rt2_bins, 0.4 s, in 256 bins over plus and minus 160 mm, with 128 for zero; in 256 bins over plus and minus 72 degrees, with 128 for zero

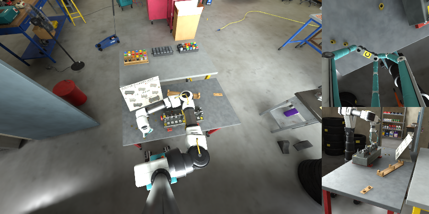R 320 55 113, 0 1 -100, -87 -49 0, 54, tips 0 -72 199, 12 8 201, -12 8 201. Base. Camera 45 -17 1140, 45 -10 -89, -23 -97 0

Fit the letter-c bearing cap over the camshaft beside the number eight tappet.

0 135 52 170 128 128 119 198 128 128 128 128 128 128 128 128 128 128 128 128
